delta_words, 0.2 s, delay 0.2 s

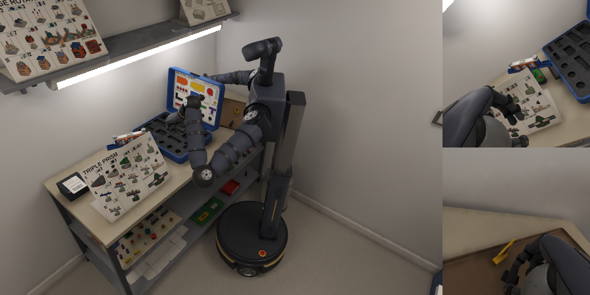R -1 1133 2009, -3 97 23, 96 -4 29, 12, tips 15 28 124, 16 67 125, 6 43 68, -10 40 60, -21 39 55. L -191 803 1081, 0 100 0, 88 -1 -47, 21, tips 15 -29 125, 24 -65 125, 7 -65 125, -10 -41 66, -21 -39 60. Base. Camera 1192, 1 64 77, 100 -2 0

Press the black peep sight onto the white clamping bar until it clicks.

R left 58 up 93 away 5 tipnear 2 ccw 11 tipright 3 close 12t502523492i503477492m500500495r500500498l500501497 L right 0 open 1t500500500i500500500m500500500l499500499 B500500500
